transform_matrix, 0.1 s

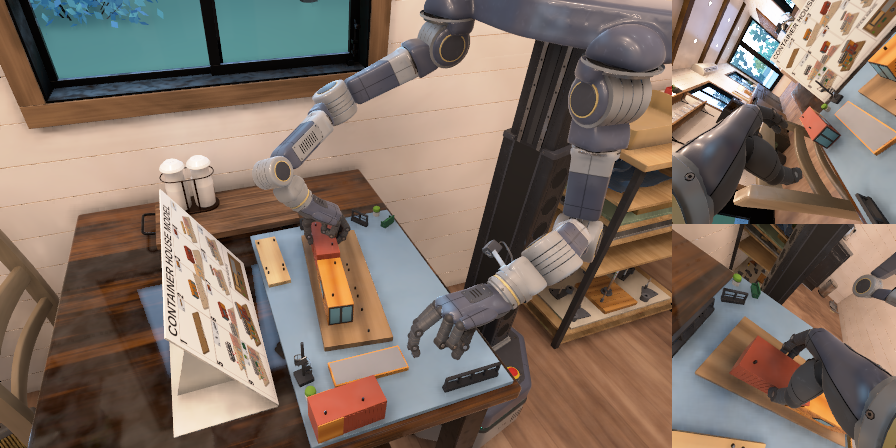R 471 -137 97, 0 1 -100, -93 37 0, 51, tips 15 13 124, 24 78 126, 6 78 126, -10 43 56, -22 42 51. L 522 296 177, 43 9 -90, -84 39 -37, 68, tips 16 -5 125, 24 -88 126, 6 -88 126, -10 -40 66, -22 -39 59. Base. Camera 919 585 787, -44 -66 -61, -84 55 1
right matrix: -0.372 -0.928 0.000 0.471 -0.928 0.372 0.011 -0.137 -0.010 0.004 -1.000 0.097; gripper: 0.051; thumb: 0.015 0.013 0.124; index: 0.024 0.078 0.126; middle: 0.006 0.078 0.126; ring: -0.010 0.043 0.056; little: -0.022 0.042 0.051
left matrix: -0.318 -0.845 0.431 0.522 -0.917 0.389 0.086 0.296 -0.240 -0.368 -0.898 0.177; gripper: 0.068; thumb: 0.016 -0.005 0.125; index: 0.024 -0.088 0.126; middle: 0.006 -0.088 0.126; ring: -0.010 -0.040 0.066; little: -0.022 -0.039 0.059
base: 0.000 0.000 0.000

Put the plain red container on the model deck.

right matrix: -0.372 -0.928 0.006 0.472 -0.928 0.372 0.012 -0.137 -0.013 -0.001 -1.000 0.094; gripper: 0.036; thumb: 0.015 0.033 0.121; index: 0.023 0.068 0.124; middle: 0.006 0.069 0.123; ring: -0.011 0.042 0.056; little: -0.021 0.041 0.051
left matrix: -0.318 -0.845 0.431 0.522 -0.917 0.389 0.085 0.297 -0.240 -0.368 -0.898 0.177; thumb: 0.016 -0.004 0.124; index: 0.024 -0.089 0.126; middle: 0.006 -0.089 0.126
